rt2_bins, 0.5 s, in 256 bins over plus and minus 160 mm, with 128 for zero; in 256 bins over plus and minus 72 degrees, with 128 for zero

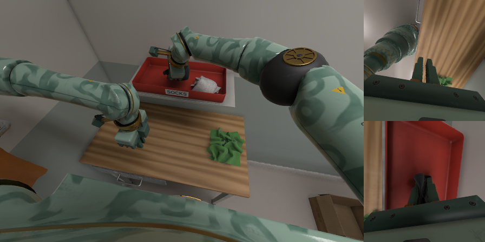R 592 168 1182, 41 38 -83, 80 28 53, 14. L 279 200 1116, -1 0 -100, 100 -1 -1, 9. Base. Head 11 54. Camera 92 15 1555, 57 12 -81, 20 -98 0

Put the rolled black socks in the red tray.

0 128 129 118 129 126 127 233 128 128 128 128 128 128 234 128 128 128 128 128
